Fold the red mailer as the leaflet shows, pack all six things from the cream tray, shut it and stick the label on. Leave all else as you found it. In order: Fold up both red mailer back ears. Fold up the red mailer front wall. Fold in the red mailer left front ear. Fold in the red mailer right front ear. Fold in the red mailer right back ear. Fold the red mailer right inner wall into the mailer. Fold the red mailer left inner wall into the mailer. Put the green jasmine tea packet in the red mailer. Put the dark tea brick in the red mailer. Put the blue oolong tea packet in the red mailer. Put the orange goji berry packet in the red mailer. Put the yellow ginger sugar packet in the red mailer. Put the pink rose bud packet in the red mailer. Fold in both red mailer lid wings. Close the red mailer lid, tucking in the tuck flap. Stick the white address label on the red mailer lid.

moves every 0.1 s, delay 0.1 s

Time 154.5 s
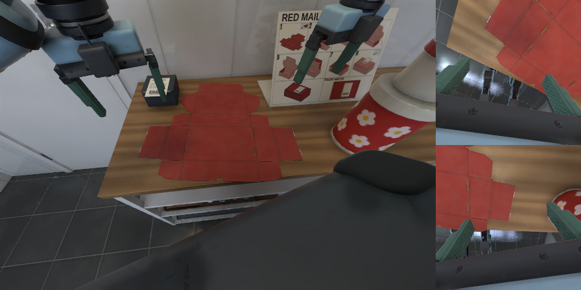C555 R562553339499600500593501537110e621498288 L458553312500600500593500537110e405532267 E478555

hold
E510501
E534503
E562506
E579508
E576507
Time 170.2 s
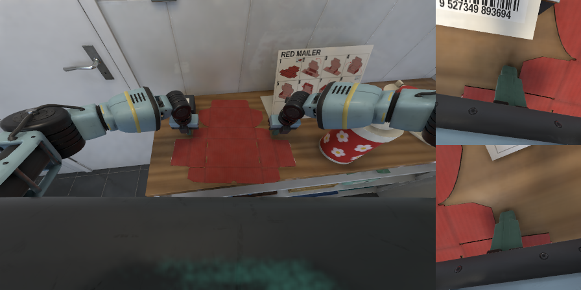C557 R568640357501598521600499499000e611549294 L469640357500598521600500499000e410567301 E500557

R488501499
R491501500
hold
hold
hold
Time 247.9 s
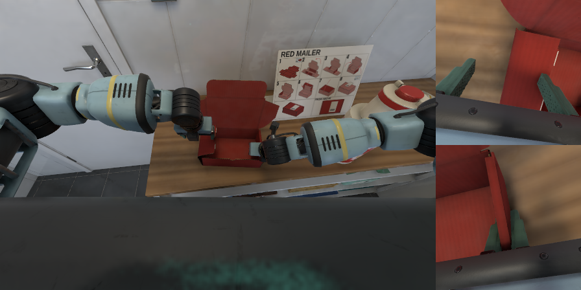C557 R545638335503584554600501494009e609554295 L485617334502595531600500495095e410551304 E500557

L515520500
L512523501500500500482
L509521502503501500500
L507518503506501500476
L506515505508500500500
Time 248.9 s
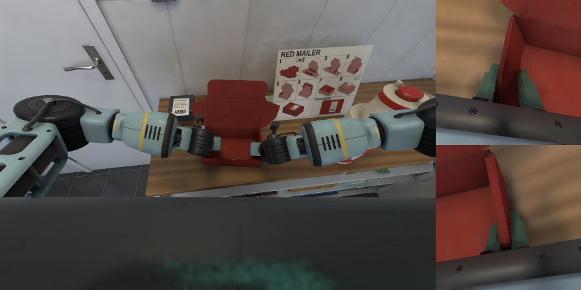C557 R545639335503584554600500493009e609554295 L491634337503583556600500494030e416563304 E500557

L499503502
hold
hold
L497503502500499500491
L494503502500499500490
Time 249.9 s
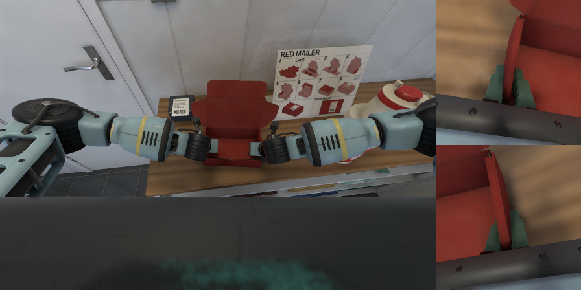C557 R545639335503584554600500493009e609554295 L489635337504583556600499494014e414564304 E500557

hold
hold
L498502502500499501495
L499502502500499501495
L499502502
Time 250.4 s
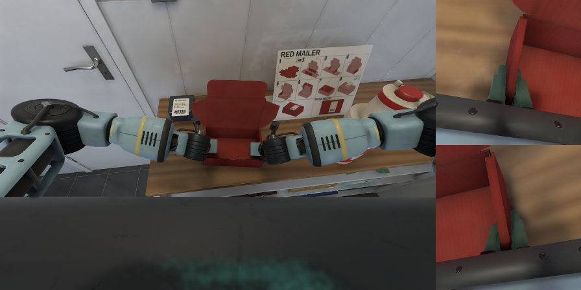C557 R545639335503584554600500493009e609554295 L488635337503583556600500495008e414564304 E500557

hold
L499503502
L499504502500500500507
L499505502
L499508502
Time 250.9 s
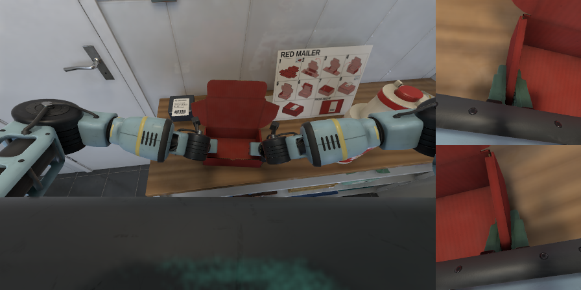C557 R545639336503584554600500493009e609554295 L488635338504583556600499495009e414564304 E500557

L498512502
L498515502499500501500
L498518501
L498519501
L498521501
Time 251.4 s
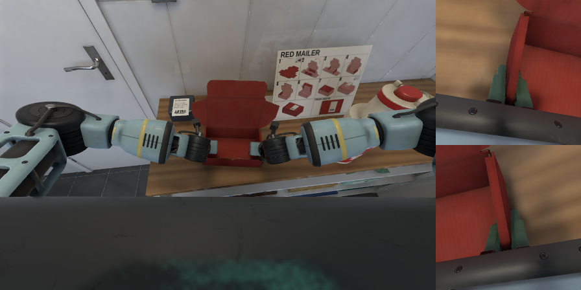C557 R545639336503584554600500493009e609554296 L488637338503582557600500495009e414565304 E500557

L498520501
hold
hold
R501510502503499500517
R501508502
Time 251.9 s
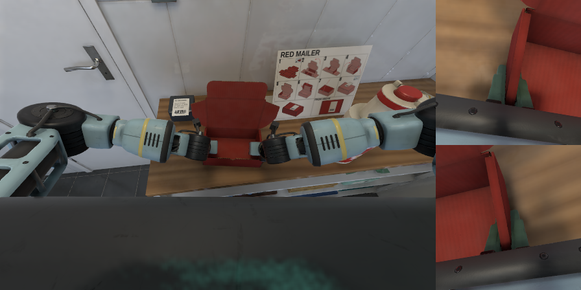C557 R545639336503584554600501494013e609554296 L488638338503584554600500495009e414566304 E500557

R501502501
R502494501502500499500
R501476497496500499500
R501458494488500500500e508464497
R503453490483499501500e510457494 Le503505499
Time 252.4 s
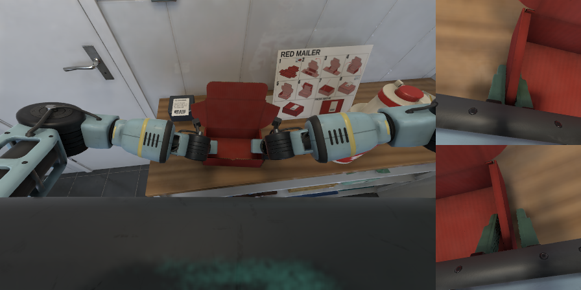C557 R546631334503587549600500494026e611551295 L488638337503584554600500495009e414566303 E500557

R509456488483499501506
R524469482488499500500
R540482477493499500510
R552493474
R557497473497499500506e545502444
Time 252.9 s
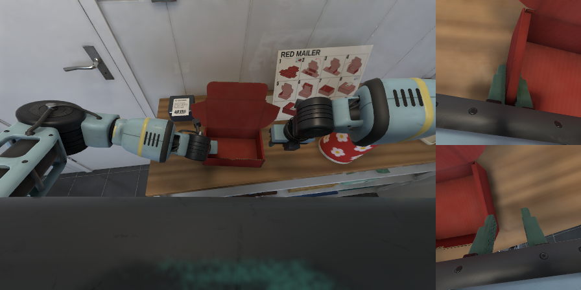C557 R561614322501595530600500496038e628536279 L488638337503584554600500495009e415565304 E500557

R557499472497499500500e542505437
R556499473497500500507e538509431
R557499473497500500500e531519425
R557499473497499500506e522523423
R557499472e513522423
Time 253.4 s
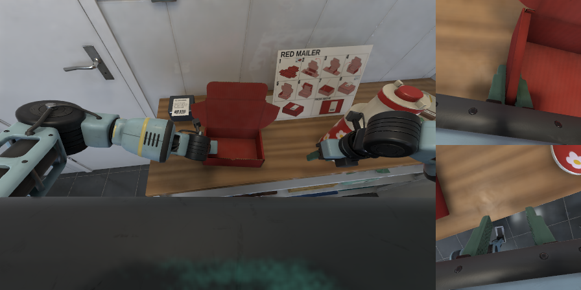C557 R592613306500597526600501498057e646544240 L488638337503584554600500495009e415565304 E500557

R557499473498499499506e504521427
R557499473497499499500e497521434
R557499474497499500507
R557500474497499500500
R554500475
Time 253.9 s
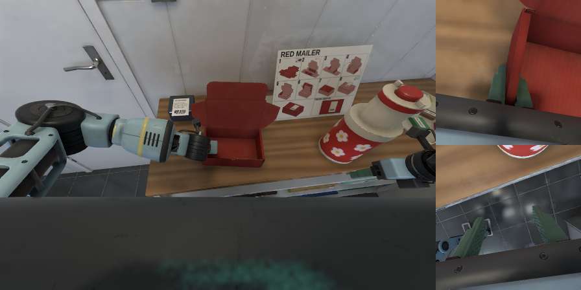C557 R620611292499597523600501499070e646552211 L488638337503584554600500495009e414565304 E500557

R534500485498500499500e492506476
R512500496
hold
hold
R499501502500500500500
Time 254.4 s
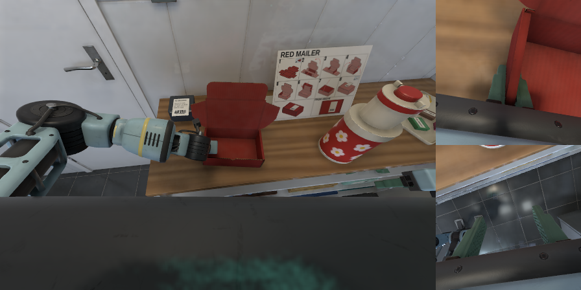C557 R632611286500598521600500500070e642555199 L488638337503584554600500495009e415565304 E500557

hold
R500501502 E492498
E469491
E437480
E403470
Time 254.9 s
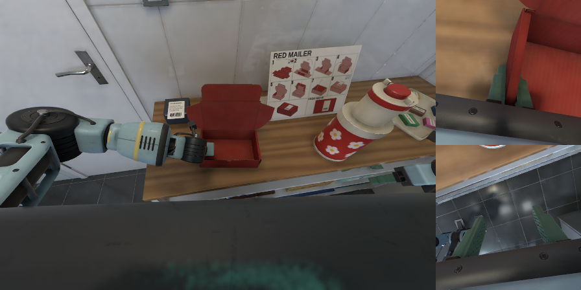C556 R628612295499598521600500506070e644555208 L481639336499584554600500501009e410565298 E496556

E379462
E367459
E372460
E392467
E425477
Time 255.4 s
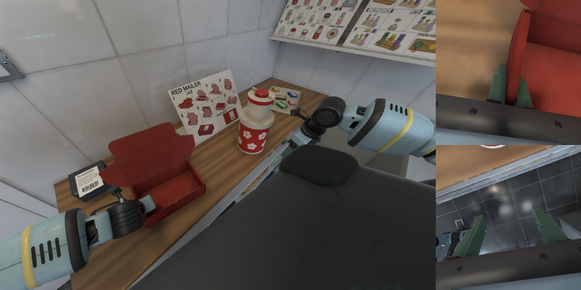C545 R567615356486598516577500564070e632559297 L425642302467584543580500560009e390569229 E460545

hold
hold
hold
hold
hold
hold
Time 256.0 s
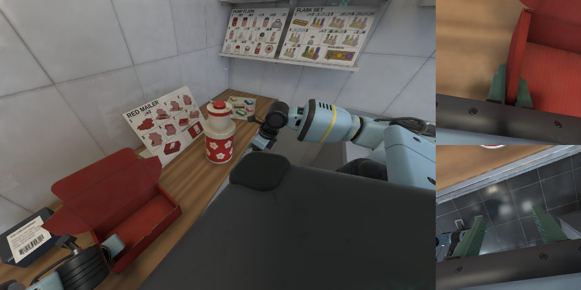C541 R542616366483598513562500578070e617560321 L412643286459584536566500575009e393570207 E448541

hold
L497514500501500502518
L497511500
L497506500
L497497500501500502500
L500480497498500497500
L505461495493499492500e492472497
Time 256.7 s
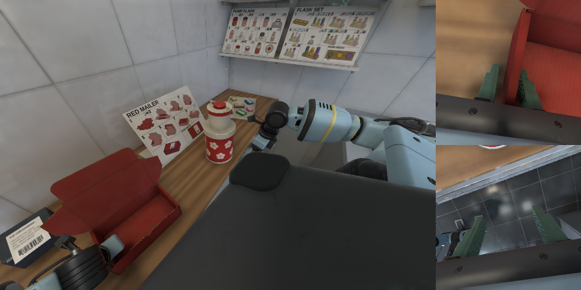C541 R542616366484598513562500578070e617560320 L413642285460584535566500575027e393569206 E448541

L508452491490499489500e492465497
L507453487490500488500e493468492
L498461475492500490500e491474478
L489471462495499493504e489480463
L481479452497499496500
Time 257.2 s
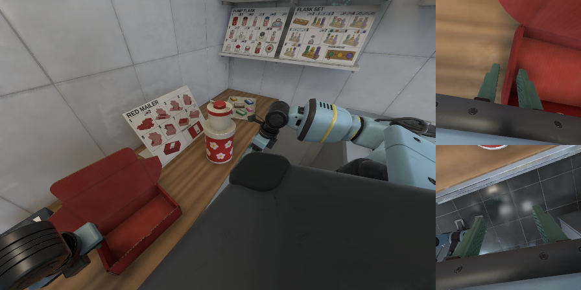C541 R542616366483598513562500578070e617560320 L414620278475594522566500575027e389554200 E448541

L477483446498499497500
L476486444498499498500
L475487444498499498505e502490435
L475487444498499498500e508490436
L475486444498499498500e513493434
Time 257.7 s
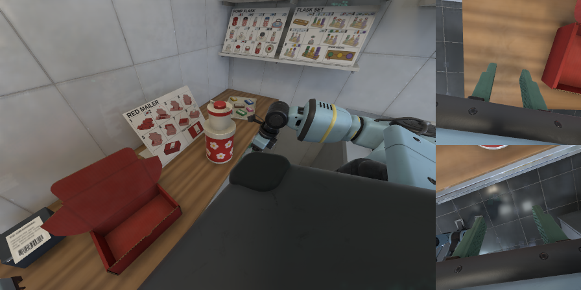C541 R542616366483598513562500578070e617560320 L401610247480596518564500576036e387547162 E448541

L476486444498499498500e519497436
L475486444498499498504e524498439
L475486445
L476487445498499498500
L475486444
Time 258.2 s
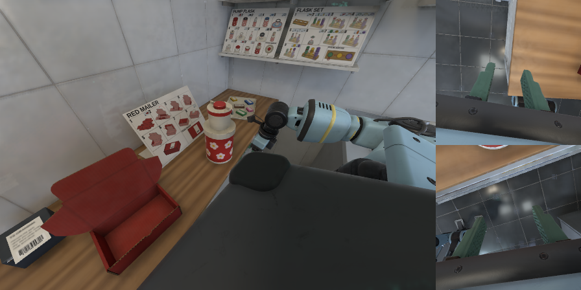C541 R542616366484598513562500578070e617560320 L389603220482597515563499577040e397546135 E448541

L477488447498499499500
L486492467499499499500
hold
hold
hold
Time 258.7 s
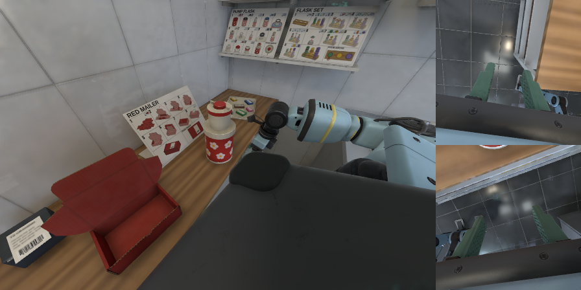C541 R542616366484598513562500578070e617560320 L380598200484598514562499578040e410548118 E448541

hold
B500499500
B500496500
B501494500
L500500501 B501491500
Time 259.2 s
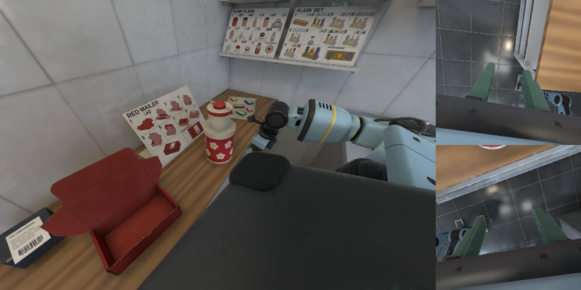C541 R542616366484598513562500578070e617560321 L380598200484598513562499578040e410548119 E448541

B502488499
B502486499
B502484499
B502482499
B503479499
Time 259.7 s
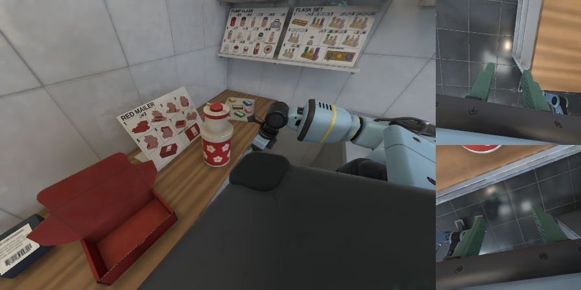C541 R542616366484598513562500578070e617560320 L380598200484598513562500578040e409548118 E448541

B503477499
B503475499
B504473498
B504471498
B504469498
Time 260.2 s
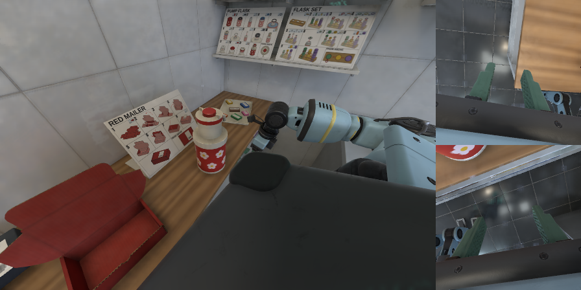C541 R542616366484598513562500578070e617560320 L380598200484598513562500578040e409548119 E448541

B504468499
B505467498
B505465498
B505463498
B505462498
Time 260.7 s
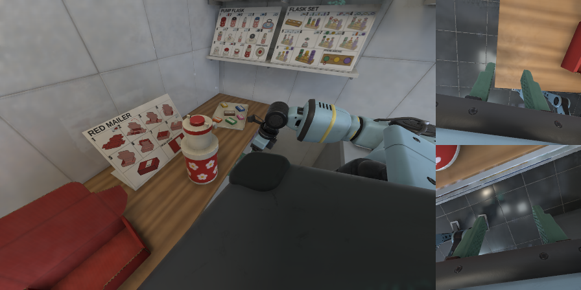C541 R542616366484598513562500578070e618560322 L380598200484598513562500578040e411548120 E448541

B505462498
B505461498
B505461498
B505460498
B505460498
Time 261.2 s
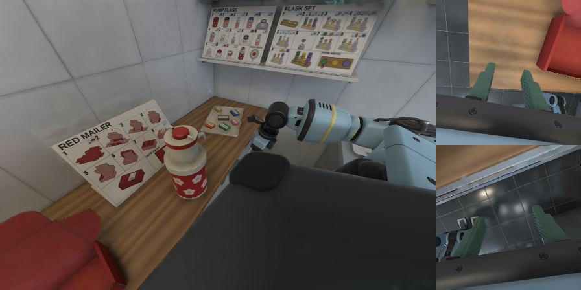C541 R542616366484598513562500578070e617560320 L380598200484598513562500578040e409548119 E448541

B506459498
B506459497
B505459497
B505460498
B505461498
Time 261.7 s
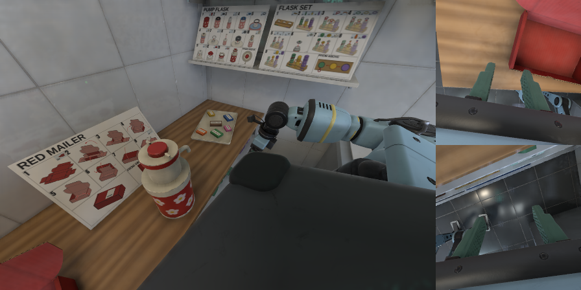C541 R542616366484598513562500578070e617560320 L380598200484598513562500578040e410548118 E448541

B505462498
B505463498
B505464498
B505465498
B505465498
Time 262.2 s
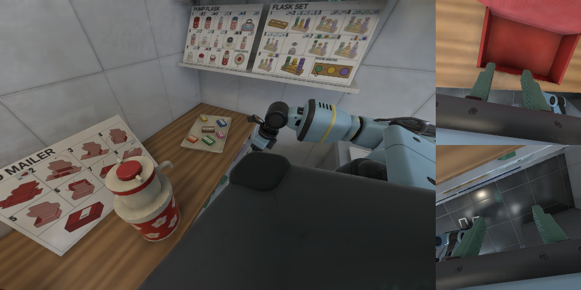C541 R542616366484598513562500578070e617560320 L380598200484598513562500578040e409548118 E448541

B505467498
B504469498
B504471499
B504472499
B503474499
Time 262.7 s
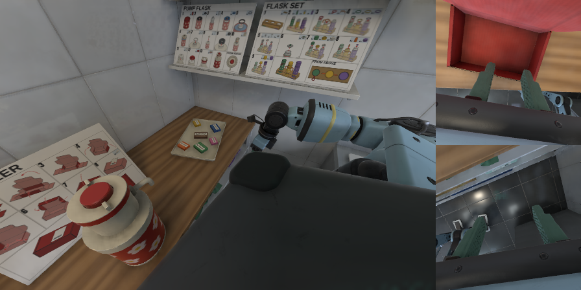C541 R542616366484598513562500578070e617560320 L380598200484598513562500578040e409548118 E448541

B503476498
B503479499
B503481499
B502483499
B502485499
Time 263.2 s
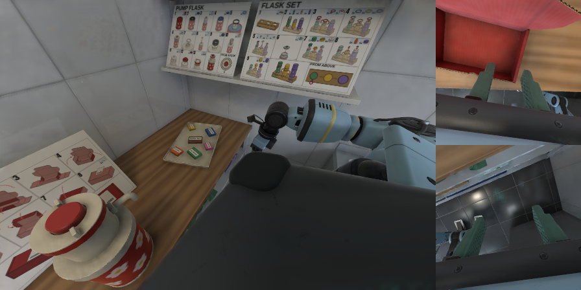C541 R542616366484598513562500578070e617560320 L380598200484598513562500578040e409548118 E448541

B501488499
B501491500
B501493500
B501495500
hold
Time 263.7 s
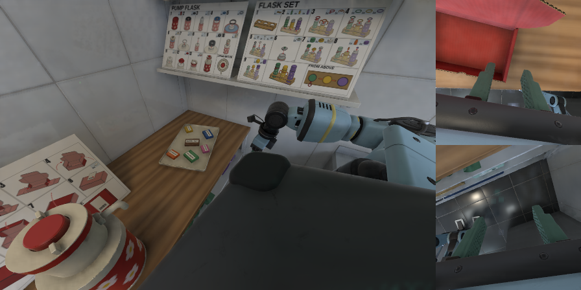C541 R542616366484598513562500578070e617560320 L380598200484598513562500578040e409548118 E448541

hold
hold
R476503506499501498500
R452507514498502497504
R441509517497502496500
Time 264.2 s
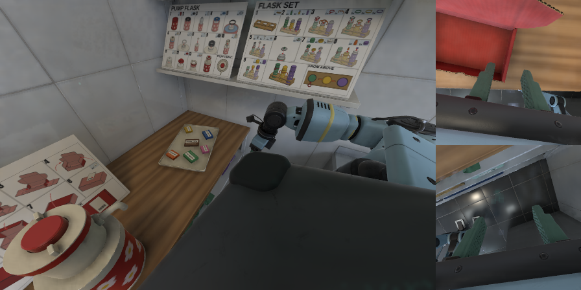C541 R535617368485598512563500578070e609556332 L380598200484598513562500578040e409548119 E448541

R441508516497502497500
R442508515497503497500
R443508515497503497500e435482537
R442508516497502496500e431483530
R442507517498502497500e429489523
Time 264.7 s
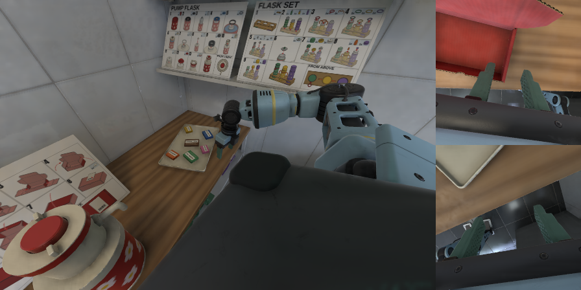C541 R507622376492599507567501575074e582547351 L380598200484598513562500578040e409548119 E448541

R442508516498502497500e431493515
R442507516498502497500
R442507516498502497500
R447508514498502497500
R466504509499502498500
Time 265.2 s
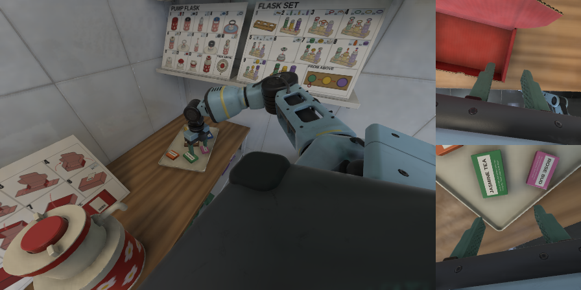C541 R475626385498600502570500572074e544545359 L380599200484598513562500578040e409548119 E448541

R489501503
hold
hold
hold
hold
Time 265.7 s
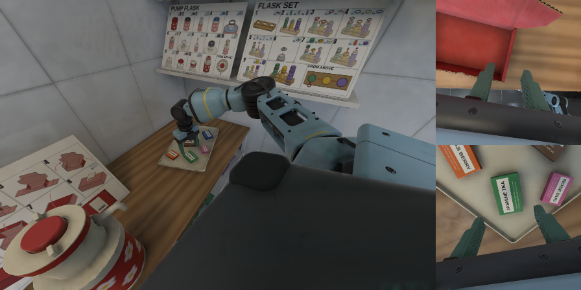C541 R466627387500600500571500571074e533548358 L380598200484598513562500578040e409548118 E448541

R500499501
hold
R500499501
hold
hold
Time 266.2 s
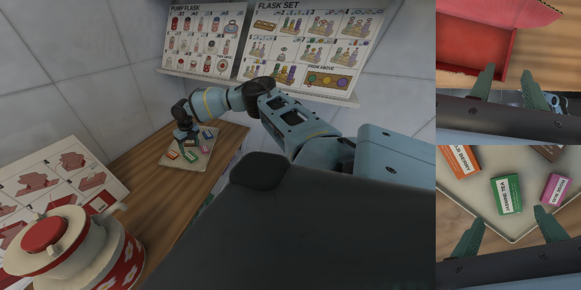C541 R466627387500600501571499571074e533547358 L380598200484598513562500578040e409548118 E448541

hold
R497515504500501500500
R494530507500502500500
R495533505499502500500e484516496
R497526503
R499521501
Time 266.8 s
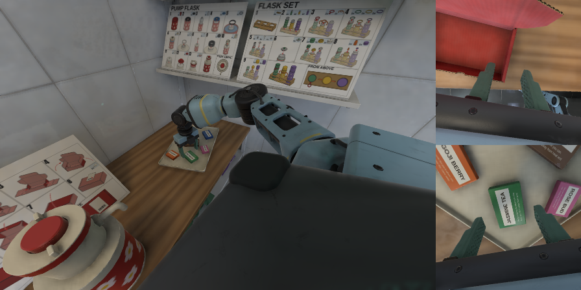C541 R465637389500600500572500569074e527554356 L380598200484598513562500578040e409548118 E448541

R500519500
R500512500
hold
R500500500
R500500500501500500469
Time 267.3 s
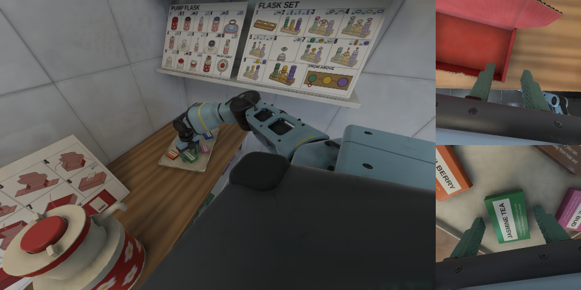C541 R464644390500600500572500569074e525557355 L380598200484598513562500578040e409548118 E448541

R500500500
hold
hold
hold
hold
R500481500500500500492
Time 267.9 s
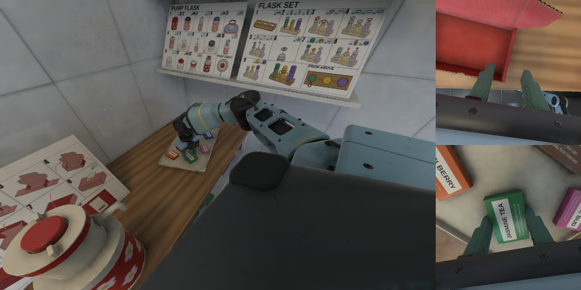C541 R464644390500600501572500569049e526557356 L380598200484598513562500578040e409548118 E448541

R501461500
R500445498e513470505
R501442495499500500504e513468503
R500441489499499500500e513470502
R501443483500497499500e515471500
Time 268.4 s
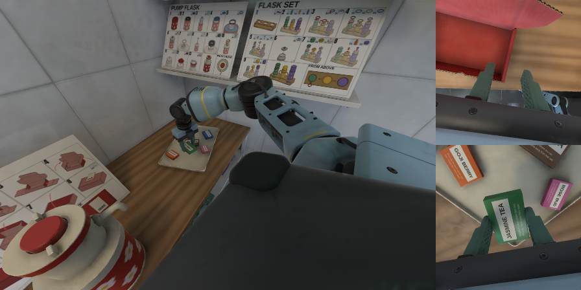C541 R465623389500600501572500569048e531546357 L380598200484598513562500578040e409548118 E448541

R502444478500495499500e515473499
R502443477499495500500e514474498
R502441476499496500500
R501441475500496499500
R501440476500495499500
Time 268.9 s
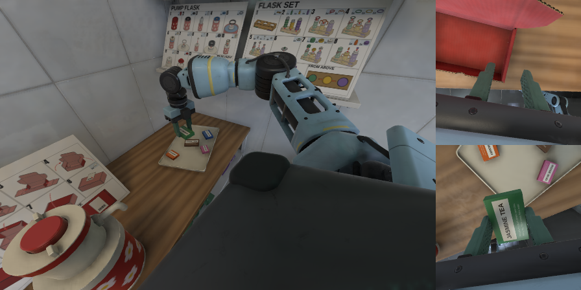C541 R466589376500600500566500575049e540529356 L380598200484598513562500578040e409548118 E448541

R501445477499495500500e504475493
R501465485499497500500e501483495
hold
hold
hold
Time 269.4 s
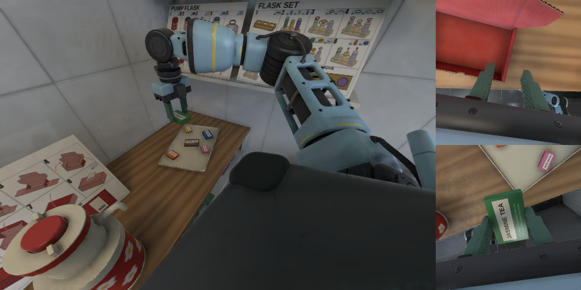C541 R466570368500600500562500578049e541522354 L380598200484598513562500578040e409548118 E448541

E502500
E518505
E546514
E581525
E610534
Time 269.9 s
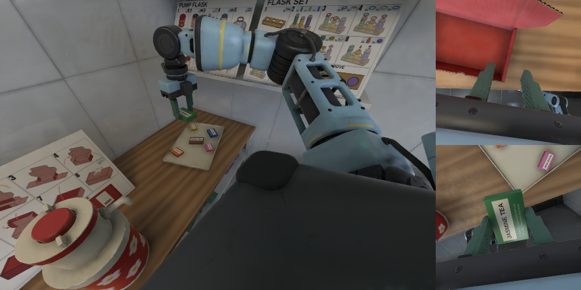C542 R475570371500600500567500574049e549522351 L378598208485598514567500574040e402547125 E452542

E629540
E632541
E619537
E593529
E557518
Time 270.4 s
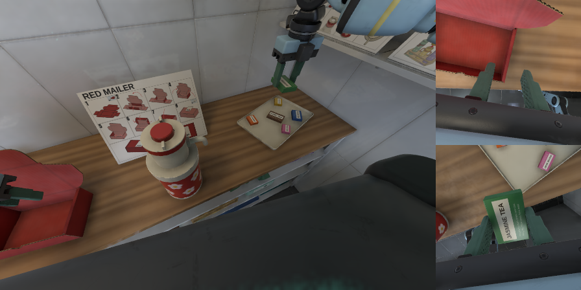C554 R563567361500600500598500520049e611518301 L388594288496598521598500519040e358544207 E489554

hold
hold
hold
hold
hold
hold
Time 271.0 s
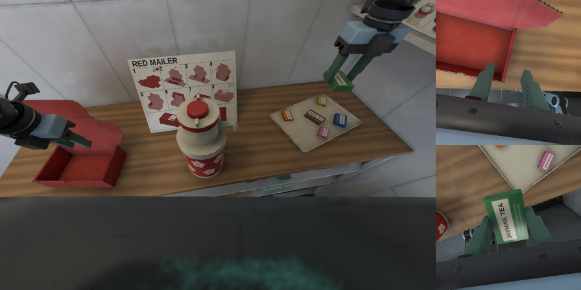C557 R587566347500600500600500500049e622517279 L401593310500598521600500500040e355543236 E500557

hold
B500502502
B500506507
B501511512
B501515516
B501519521
B501523525
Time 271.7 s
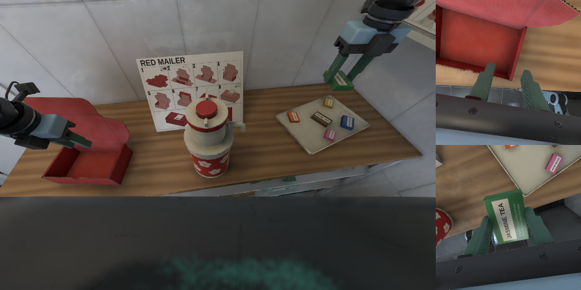C557 R586566347500600500600500500049e622517279 L401593310500598521600500500040e355543236 E500557

B501527529
R499499500 B501530532
B501532535
B500534537
B500536539
